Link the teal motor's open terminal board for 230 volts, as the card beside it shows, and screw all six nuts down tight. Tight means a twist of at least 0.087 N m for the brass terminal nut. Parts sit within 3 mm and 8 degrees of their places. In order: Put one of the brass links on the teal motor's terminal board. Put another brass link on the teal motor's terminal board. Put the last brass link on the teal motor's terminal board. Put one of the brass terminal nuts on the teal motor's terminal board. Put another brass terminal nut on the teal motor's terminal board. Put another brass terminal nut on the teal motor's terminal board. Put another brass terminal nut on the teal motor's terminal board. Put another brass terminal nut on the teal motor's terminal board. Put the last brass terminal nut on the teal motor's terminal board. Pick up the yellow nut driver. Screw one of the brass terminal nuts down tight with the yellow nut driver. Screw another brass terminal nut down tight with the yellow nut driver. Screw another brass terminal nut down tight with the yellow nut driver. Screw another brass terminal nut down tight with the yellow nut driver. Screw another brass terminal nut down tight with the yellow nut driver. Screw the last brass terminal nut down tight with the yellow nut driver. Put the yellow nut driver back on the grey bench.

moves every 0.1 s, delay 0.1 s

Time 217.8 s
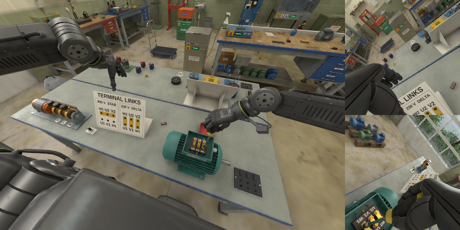C550 R548597312501600507400501501022t512528605i518561605m504565604r490559602l477560592e620537256 L450565352500600500487500401081t513510603i518411604m503410605r489410602l476412586e389522278

R499505500500470501500e486512520
R498506498500504500500
R499504495500534499500e513488481
R500502493500555499500e518478471
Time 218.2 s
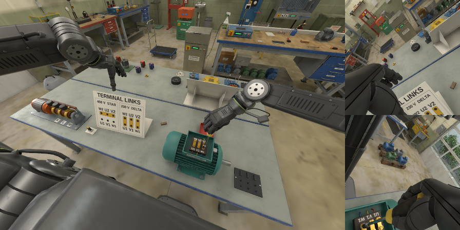C550 R548598312497600506403499474022t512528605i518561605m504565604r490559602l477560592e616543262 L450565351500600500487500401081t513510603i518411604m503410605r489410602l476412586e390522277

R500502493500563500500e513467473
R498502495500562501500
R497502496500556501500e497465491
R495502496500552501500e496481498
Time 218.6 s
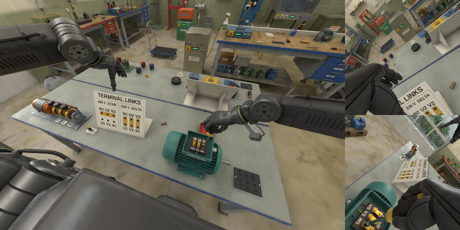C550 R547598312503600506410501543022t512528605i518561605m504565604r490559602l477560592e620534255 L450565352500600500487500401081t513510603i518411604m503410605r489410602l476412586e389522279

R494503496500555500500e495499508
R494502498501561500500e490509520
R495502500502566500500e481510533
R495502502502568501500e464495544
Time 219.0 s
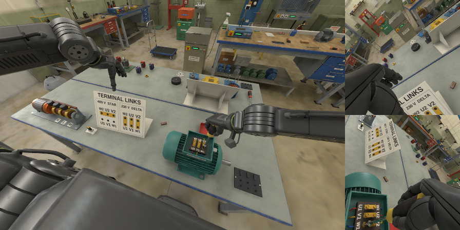C550 R546598311506600502447502585022t512528605i518561605m504565604r490559602l477560592e619530255 L450565352500600500487500401081t513510603i518411604m503410605r489410602l476412586e390522278

R495501502502568500500e444471549
R495502503501568499500e426452547
R496502503501568498500e414445539
R497501504501566498500e411448527
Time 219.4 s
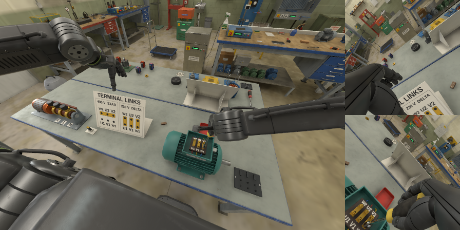C550 R544598312505600497533501595022t512528605i518561605m504565604r490559602l477560592e603523270 L450565352500600500487500401081t513510603i518411604m503410605r489410602l476412586e390522278

R499495502501548498500e430457512
R501489501501524499500e456466498
R503488499501490500500e491474486
R504491496501461500500e524488480
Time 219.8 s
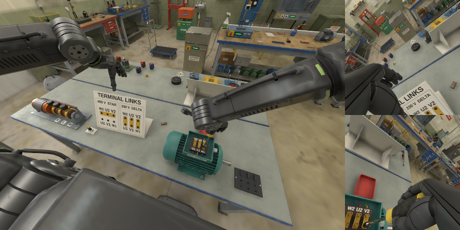C550 R544597312505600495574500567022t512528605i518561605m504565604r490559602l477560592e581507275 L450565351500600500487500401081t513510603i518411604m503410605r489410602l476412586e391521278

R505495493501442500500e550502476
R504497492501435500500e560509471
R504497494500433500500e567520466
R504498495500433500500e570533462
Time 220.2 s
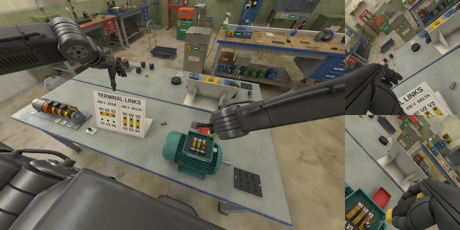C550 R545595311507600499519500598022t512528605i518561605m504565604r490559602l477560592e592505268 L450565351500600500487500401081t513510603i518411604m503410605r489410602l476412586e390522278

R505499497500433501500e563536462
R507499497500435501500e539518468
R507498498501442502500e515498479
R505496501502451502500e510503489
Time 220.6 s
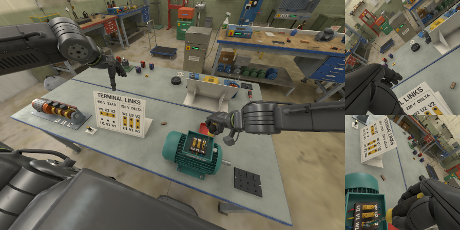C550 R546595310507600502444502583022t513528605i518561605m504565604r490559602l477560592e611514256 L450565351500600500487500401081t513510603i518411604m503410605r489410602l476412586e389522278

R502496504502459502500e519529495
R502498504501458501500e527559500
R504499502500449501500
R506499501500440502500
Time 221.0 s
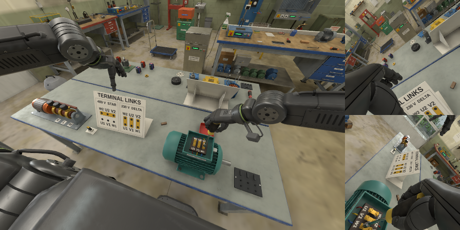C550 R547594312504600506413501550022t513528605i518561605m504565604r490559602l477560592e617521253 L450565352500600500487500401081t513510603i518411604m503410605r489410602l476412586e390522278

R505498502500434502500
R502497502500441502500e482529533
R499498501500461502500
R498499500500481501500
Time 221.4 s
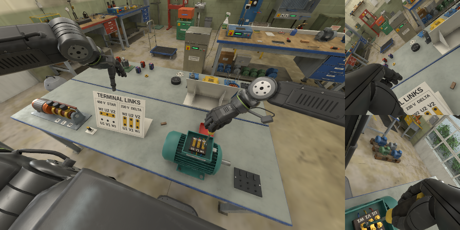C550 R548594312498600506402500481022t513528605i518561605m504564604r490559602l477560592e617539260 L450565351500600500487500401081t513510603i518411604m503410605r489410602l476412586e389522278

hold
hold
R502499498
R502502498
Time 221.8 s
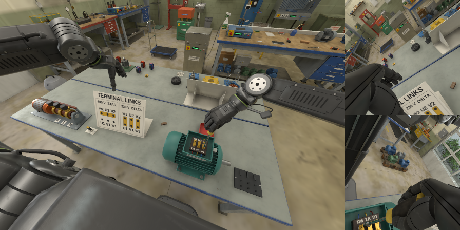C550 R548594313496600506406499465022t513528605i518561605m504565604r490559602l477560592e615540263 L450565351500600500487500401081t513510603i518411604m503410605r489410602l476412586e390522278

R501509498501500498500
R501514497502500498500
R501513497
R501508496501509499500t503526488m500492498e503499496
